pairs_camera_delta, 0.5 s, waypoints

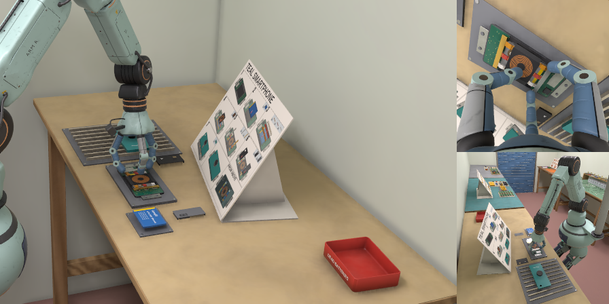R -232 39 1947, 1 97 25, -41 -22 89, 53, tips 0 -28 144, 35 15 146, -34 15 146. Base. Camera 907, 7 -90 -42

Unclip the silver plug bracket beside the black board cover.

position x=+1 y=-7 z=-4 grip=-15 thumb thumb_x=+0 thumb_y=+0 thumb_z=+0 index index_x=-15 index_y=-3 index_z=-3 middle middle_x=+14 middle_y=-3 middle_z=-3
